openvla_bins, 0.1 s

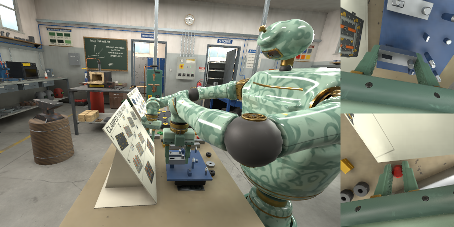R -120 158 924, -9 99 8, -98 -11 17, 19. L 25 175 591, -5 96 26, 100 3 8, 62. Base. Camera 1264, 5 -96 -27

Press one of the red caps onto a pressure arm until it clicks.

128 128 128 128 128 128 0 128 128 128 128 128 128 122 128 128 128
